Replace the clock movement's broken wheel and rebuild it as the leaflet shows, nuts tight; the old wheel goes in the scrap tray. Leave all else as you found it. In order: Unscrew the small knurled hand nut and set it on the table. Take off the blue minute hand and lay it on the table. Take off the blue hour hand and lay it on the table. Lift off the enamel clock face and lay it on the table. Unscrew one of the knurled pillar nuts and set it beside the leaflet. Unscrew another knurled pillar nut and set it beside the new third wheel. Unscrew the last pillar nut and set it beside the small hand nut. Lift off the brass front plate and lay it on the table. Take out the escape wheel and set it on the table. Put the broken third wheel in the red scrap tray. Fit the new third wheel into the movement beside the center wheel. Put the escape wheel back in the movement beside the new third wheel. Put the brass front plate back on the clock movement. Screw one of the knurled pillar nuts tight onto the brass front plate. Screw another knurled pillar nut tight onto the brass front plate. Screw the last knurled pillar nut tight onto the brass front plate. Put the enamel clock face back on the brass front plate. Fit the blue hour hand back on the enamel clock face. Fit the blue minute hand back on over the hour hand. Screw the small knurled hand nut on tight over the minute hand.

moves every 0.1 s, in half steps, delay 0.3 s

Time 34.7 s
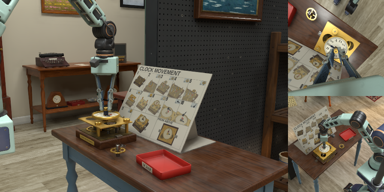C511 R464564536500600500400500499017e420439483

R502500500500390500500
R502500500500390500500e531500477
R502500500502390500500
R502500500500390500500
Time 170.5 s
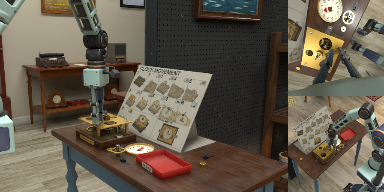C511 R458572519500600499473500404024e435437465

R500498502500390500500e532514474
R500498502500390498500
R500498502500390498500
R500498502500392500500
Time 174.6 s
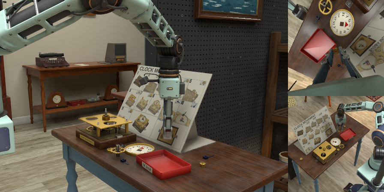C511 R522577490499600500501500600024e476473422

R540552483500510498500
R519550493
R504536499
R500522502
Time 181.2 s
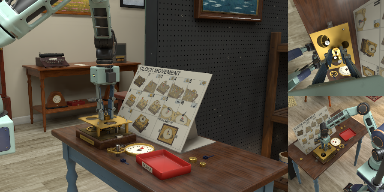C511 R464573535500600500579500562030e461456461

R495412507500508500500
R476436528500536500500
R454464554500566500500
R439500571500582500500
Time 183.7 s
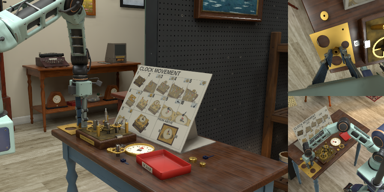C511 R433591572500600499562499422030e438469502

hold
R500500498
hold
hold
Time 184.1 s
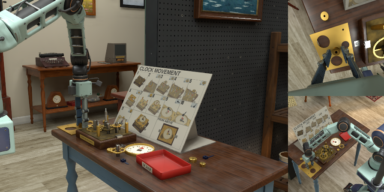C511 R433592572500600500562500421042e438469502

hold
R500490500
R500478500
R500458498
R504442497
R512428488500496500500
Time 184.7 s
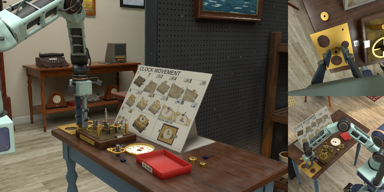C511 R433590572500600500562500421042e438468501

R524424476498492500496
R544438456498486500500
R557452440500478500493e532462436
R566462432500476500500
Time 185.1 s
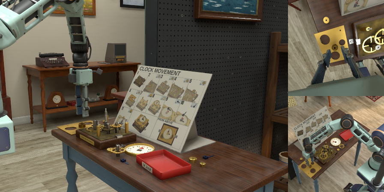C511 R435577570500600500564500423042e437461496

R570466430498476500496
R568468432498476500500
R570468430498474500497
R569466428498474500500
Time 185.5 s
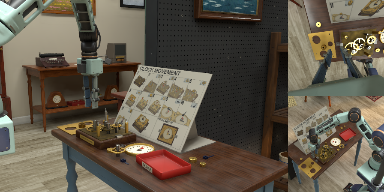C511 R446567558501600501573500432035e443452482

R568470430498476500497e518482436
R566480432498478500500e519488442
R561496437498478500500e519496452
R542526457500484498500e522508474
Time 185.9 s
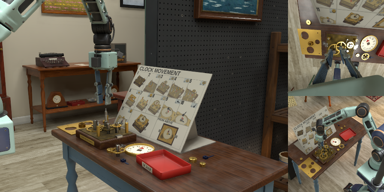C511 R461560543500600500585500448027e447446468

R521554478500492498500e524520500
R509562492
R502554500
R500538500
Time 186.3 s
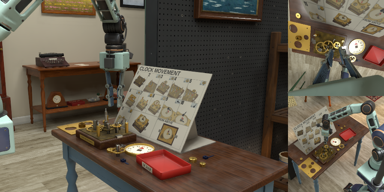C511 R474561530500600501593500462024e451445457

R498522500500500500500
R500510500
hold
hold
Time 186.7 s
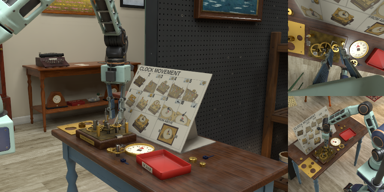C511 R475571529500600500593500463024e455449460

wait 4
R500504500
R498510500
R498516500
R498520502
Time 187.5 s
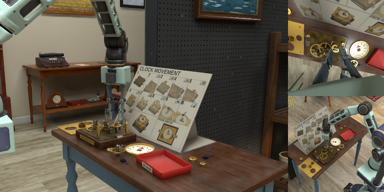C511 R475572529500600500593500463024e455450461

R500518502
R500512500
R500506498
R500502500
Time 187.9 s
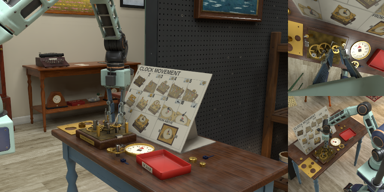C511 R474575529500600500593500463024e456451462

hold
R500500500500500500485
hold
hold
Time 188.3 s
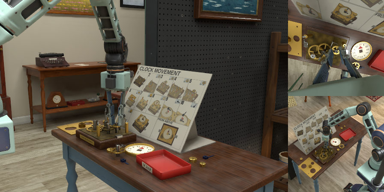C511 R474577529500600500593500463024e457452463

hold
hold
R500500500500500500497
R500500500500500500497
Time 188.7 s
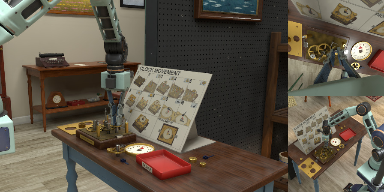C511 R474577529500600500593500463012e457452463

R500500500500500500497
R500500500500500500497
R500498500500500500497
R500490500500500500497
R500478500500500500497
R500458500500500500497
R500440500500500500497
R500426498
R505424495498496500500
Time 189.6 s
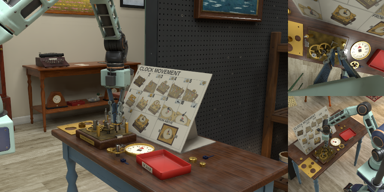C511 R474574529500600500593500463012e456451462

R530442483498480500500e500490465
R553468467500464500500
R571502454500452502497
R579530451500444500497
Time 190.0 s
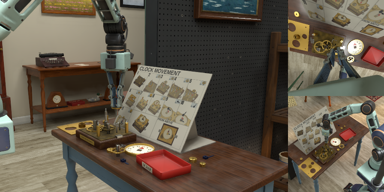C511 R475558529501600500594499466012e451444457

R579544451500444500500
R579542451500444498497
R579540449500444498497
R579542451500444498497
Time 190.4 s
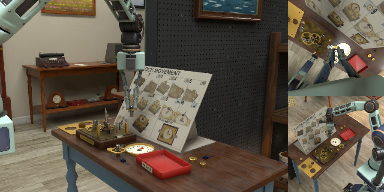C511 R491560519500600500600500504012e458448448

R575546453500446498497e543554467
R564550459500454498500e538554472
R544556473500470498497e528546485
R520558489500486498500e520536499
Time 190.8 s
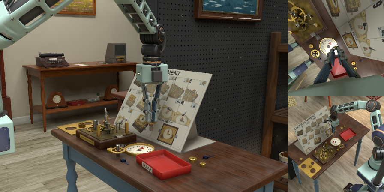C511 R508569508499600500590500544012e468458441

R508548497500494498500
R502534500
R500522500500500498497
R498514500
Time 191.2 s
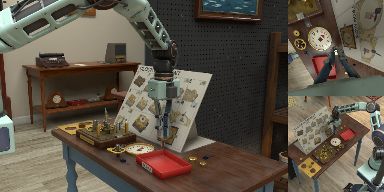C511 R516580503499600500579501561012e475469437

hold
hold
hold
R500500500500500500500
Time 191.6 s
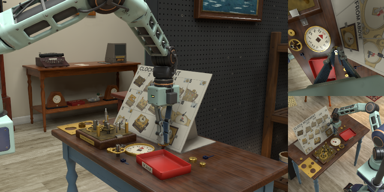C511 R517586502501600500579499562012e476472438

hold
hold
hold
R500500500500500500511
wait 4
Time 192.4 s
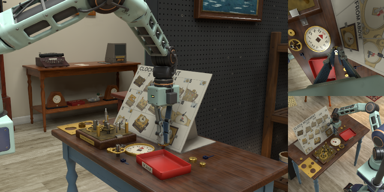C511 R517586502501600500579499562017e476471438

hold
R498490500
R494478503500502502500
R483458509500504502500
R466446516500510500500
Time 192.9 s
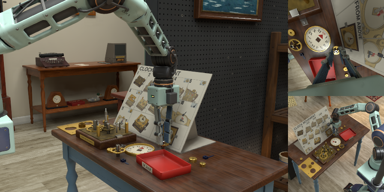C511 R517585502501600500579499562023e476471438

R438450528500518500500
R414462542500524500500
R403470548500528502500e464454528
R402474546500530502500e466460530
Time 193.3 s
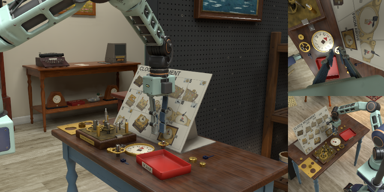C511 R511576505501600500582499557023e472465438

R404476546500530502500e463462534
R403476548500528502500e461464537
R402480546500528502500e462468539
R408488543500528502500e466476540
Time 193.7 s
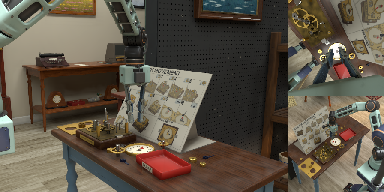C511 R490569515501600500593499538023e464454444

R434514531500520502500
R461536521500512502500
R481538509
R494526503
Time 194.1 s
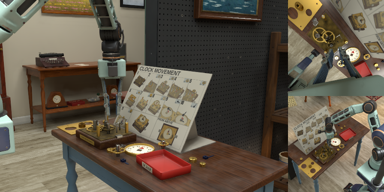C511 R470566525501600500598499518023e455447452

R500512500
hold
hold
hold
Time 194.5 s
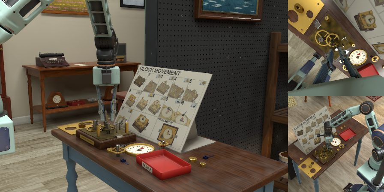C511 R466573527500600500599500514023e456449458

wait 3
R502504500
R502510500
R502518500
R502524500
R502520500
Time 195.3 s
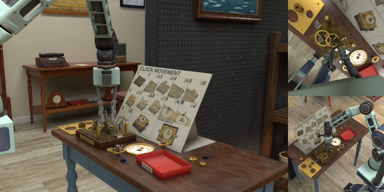C511 R466573527500600500599500514023e456449458

R500514500
R500506500
hold
hold
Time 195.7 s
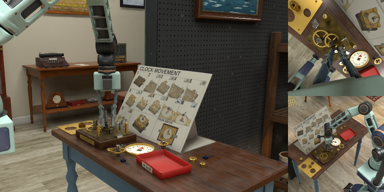C511 R467578527500600500599500514023e458451459

R500500500500500500486
hold
hold
hold
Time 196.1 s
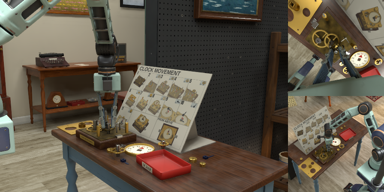C511 R467579527500600500599500514023e458452460

hold
R500500500500500500497
R500500500500500500497
R500500500500500500497
R500500500500500500505
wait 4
R500490500
R500478500
R500458500
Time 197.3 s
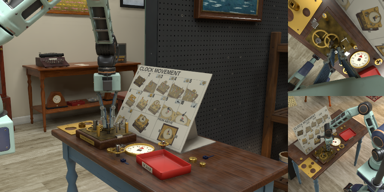C511 R467579527500600500599500514012e458452460

R502440500
R502424498e479470469
R508422489e478470465
R527442465e483474458
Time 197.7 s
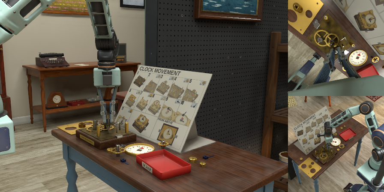C511 R467572527500600500599500514012e456449458

R546466444e494484450
R559494428e503494447
R562512421e508500450
R564518419e510504452
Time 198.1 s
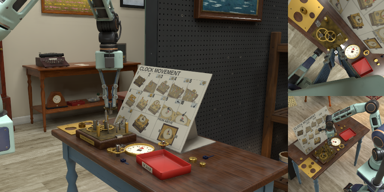C511 R471557522501600500599499514012e451442450

R566518418e511508454
R564520421e511510456
R564520421e513512457
R564518419e513514457
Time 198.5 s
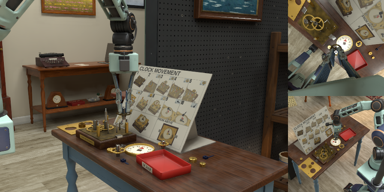C511 R483559507500600501599500514012e452442438

R562518421e514516459
R557528428e519522465
R549538439498500498500e522526472
R534546460
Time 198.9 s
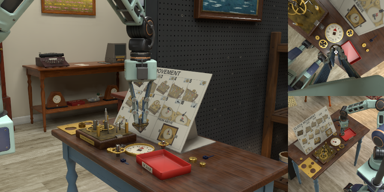C511 R499564487499600501599500514012e455445428

R517548481
R507536493
R502522498
hold
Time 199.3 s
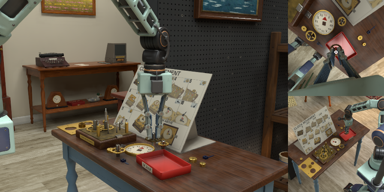C511 R507571476499600500599501514012e460451421

R498502500
hold
hold
hold
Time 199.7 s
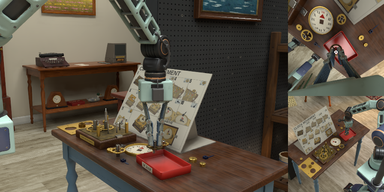C511 R508577475500600500599500514012e463453422

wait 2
R500506502
R500514502
R500526500
R500532500
R500530500
R500526500
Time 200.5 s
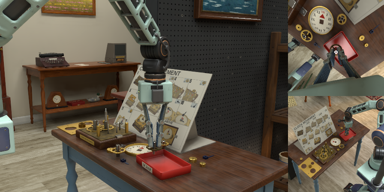C511 R508578475500600500599500514012e463454422

R500518500
R500510500
R500504500
hold
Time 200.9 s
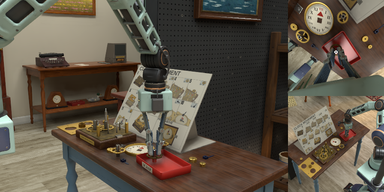C511 R508585475500600500599500514012e466457424

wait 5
R500500500
hold
hold
hold
R500500500500500500511
hold
hold
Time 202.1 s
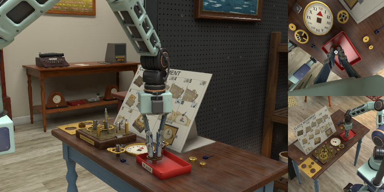C511 R508586475500600500599500514012e466457424

hold
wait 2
R500492500
R494482503
R478468512
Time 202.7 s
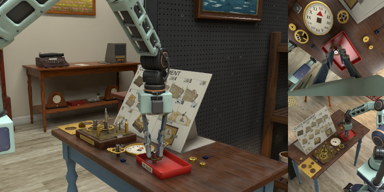C511 R508586475500600500599500514023e466457424

R459458523
R435464537
R419478548
R411486551
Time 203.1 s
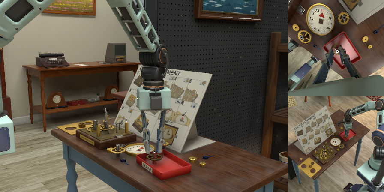C511 R506582476500600500599500514023e464454424

R414492546e475474531
R433510537
R456526526
R478528514
